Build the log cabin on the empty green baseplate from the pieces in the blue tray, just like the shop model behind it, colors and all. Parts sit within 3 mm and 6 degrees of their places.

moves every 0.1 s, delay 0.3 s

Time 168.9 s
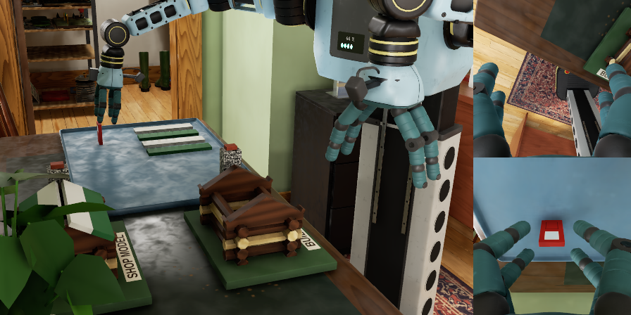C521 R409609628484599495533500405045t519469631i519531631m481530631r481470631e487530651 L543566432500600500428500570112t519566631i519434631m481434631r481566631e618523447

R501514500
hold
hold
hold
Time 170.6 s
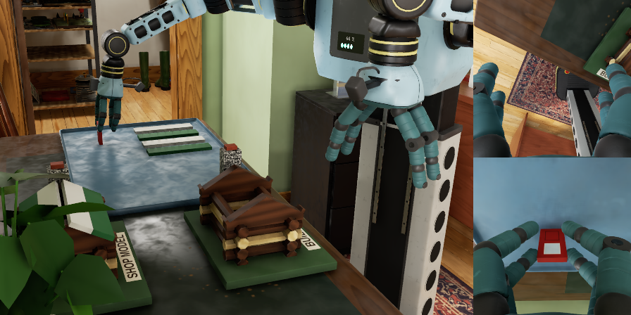C521 R409616628484599494533500405019t519480630i519515629m481524631r481476631e485531649 L543566432500600500428500570112t519566631i519434631m481434631r481566631e618523447

R523464469501499497500
R535462454502500495500r500504499
R543464444502500494500m500496499
R550468440502500494500r500505499e504499503
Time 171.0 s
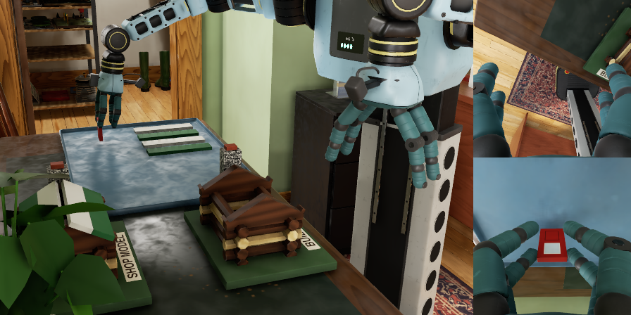C521 R410611626484599494533500405027t519478631i519521630m481525632r481475631e487530651 L543566432500600500428500570112t519566631i519434631m481434631r481566631e618523447

R554472438502500494500m500495499
R557475439502500494500
R559477439502500494500r500505499
R561480440m500494498r500506499
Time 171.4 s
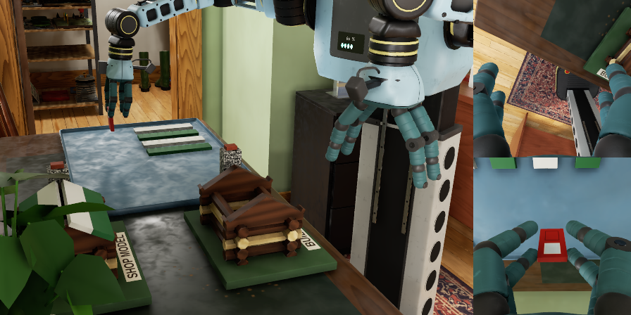C521 R422599610490599496533500406029t519477631i519523631m481525632r481476631e490528653 L543566432500600500428500570112t519566631i519434631m481434631r481566631e618523447

R563482440501500496500
R564484441501500496500
R565486441m500494498r500507499
R565488441500500497500
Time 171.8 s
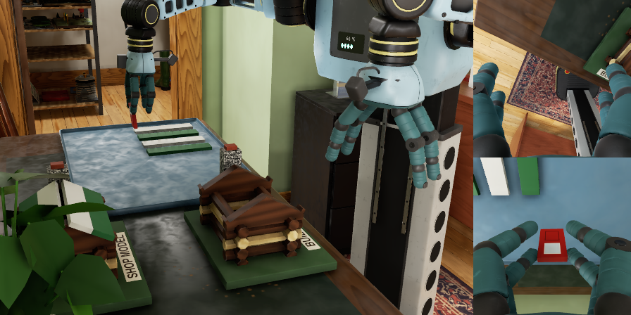C521 R440591590495600499533501406029t519477631i519523631m481524632r481476631e489528652 L543566432500600500428500570112t519566631i519434631m481434631r481566631e618523447

R566489442m500493498
R567491442500500498500m500493499r500508498
R568492443e460510439 Le498499500
R568494443m500492499
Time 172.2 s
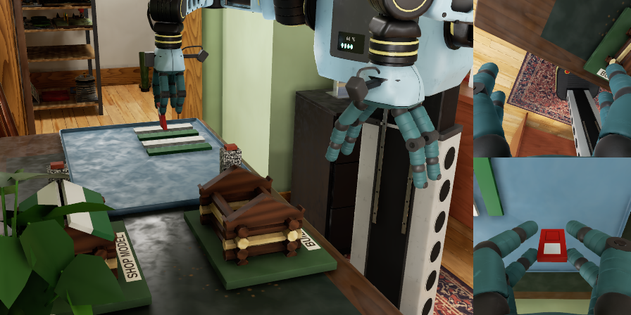C521 R460586571497600500533501406029t519477631i519523631m481524631r481476632e481530645 L543566432500600500428500570112t519566631i519434631m481434631r481566631e618523447

R568496443r500508498
R568499443499500499500
R568502443m500491498r500509498
R568506442498500500500e496506400
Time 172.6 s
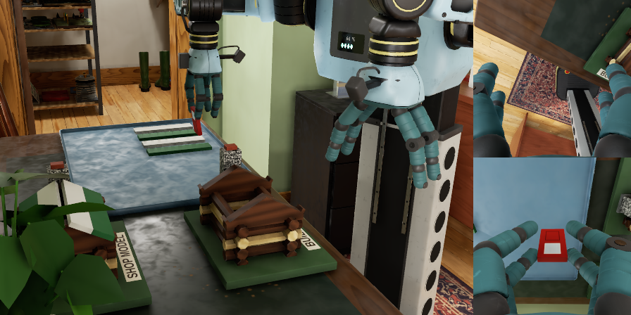C521 R481583552498600501533501405029t519477631i519523631m481524631r481476632e468534627 L543566432500600500428500570112t519566631i519434631m481434631r481566631e618523447

R567510442498500502500r500509497e506505401
R565515441496500504500e519504402
R562522440494500507500m500490497r500510497e529506408
R554533440490500513500e538508415
